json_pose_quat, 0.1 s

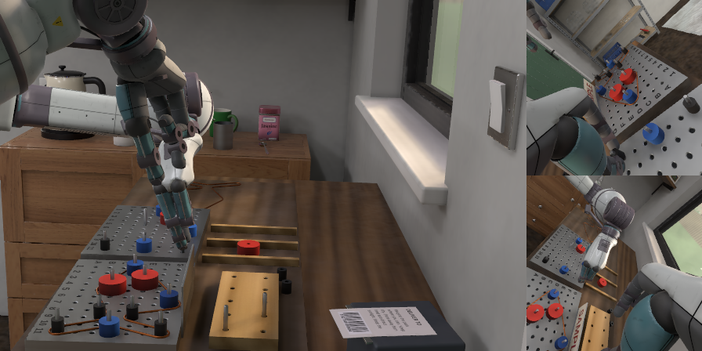R 650 -386 242, 21 -2 -98, 27 96 4, 32, tips 21 22 153, 21 95 155, 8 54 92. L 646 -153 59, 20 -3 -98, -2 100 -4, 1, tips 21 -44 153, 24 -75 154, 9 -55 79. Camera 770 -1279 463, 1 97 -25, 100 0 4
{"right": {"position": [0.650, -0.386, 0.242], "rotation": [0.105, 0.137, 0.985, 0.005], "gripper": 0.032, "thumb": [0.021, 0.022, 0.153], "index": [0.021, 0.095, 0.155], "middle": [0.008, 0.054, 0.092]}, "left": {"position": [0.646, -0.153, 0.059], "rotation": [0.101, -0.012, 0.995, -0.018], "gripper": 0.001, "thumb": [0.021, -0.044, 0.153], "index": [0.024, -0.075, 0.154], "middle": [0.009, -0.055, 0.079]}}

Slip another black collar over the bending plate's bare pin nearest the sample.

{"right": {"index": [0.021, 0.094, 0.155], "middle": [0.008, 0.054, 0.093]}, "left": {"position": [0.646, -0.153, 0.052], "rotation": [0.102, -0.011, 0.995, -0.018], "gripper": 0.000, "middle": [0.009, -0.056, 0.079]}}
